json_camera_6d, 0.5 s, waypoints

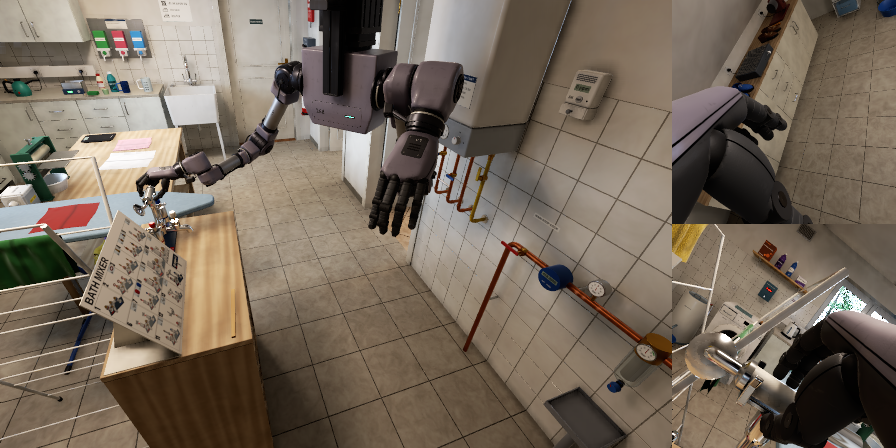R -710 -110 1205, -54 80 26, -75 -33 -57, 33, tips 15 22 125, 23 71 125, 5 71 125, -11 40 66, -27 38 60. L 102 -27 577, -3 82 57, 51 -47 72, 96, tips 15 12 123, 26 -105 124, 5 -106 125, -16 -106 122, -40 -102 103. Base. Camera 831, 3 -82 -57
{"right": {"position": [-0.710, -0.110, 1.205], "rotation": [0.369, 0.509, -0.778, -0.754, -0.326, -0.571], "gripper": 0.033, "thumb": [0.015, 0.022, 0.125], "index": [0.023, 0.071, 0.125], "middle": [0.005, 0.071, 0.125], "ring": [-0.011, 0.040, 0.066], "little": [-0.027, 0.038, 0.060]}, "left": {"position": [0.102, -0.027, 0.577], "rotation": [-0.858, -0.309, 0.411, 0.513, -0.474, 0.715], "gripper": 0.096, "thumb": [0.015, 0.012, 0.123], "index": [0.026, -0.105, 0.124], "middle": [0.005, -0.106, 0.125], "ring": [-0.016, -0.106, 0.122], "little": [-0.040, -0.102, 0.103]}, "base": [0.000, 0.000, 0.000]}

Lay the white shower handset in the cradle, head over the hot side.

{"right": {"position": [-0.711, -0.109, 1.205], "rotation": [0.370, 0.506, -0.779, -0.753, -0.329, -0.571], "gripper": 0.026, "thumb": [0.015, 0.028, 0.125], "index": [0.023, 0.066, 0.125], "middle": [0.005, 0.066, 0.125], "ring": [-0.012, 0.040, 0.065], "little": [-0.027, 0.038, 0.060]}, "left": {"position": [0.102, -0.027, 0.577], "rotation": [-0.858, -0.309, 0.411, 0.513, -0.474, 0.716], "gripper": 0.096, "thumb": [0.015, 0.012, 0.123], "index": [0.026, -0.105, 0.124], "middle": [0.005, -0.106, 0.125], "ring": [-0.016, -0.106, 0.122], "little": [-0.040, -0.102, 0.103]}, "base": [0.000, 0.000, 0.000]}
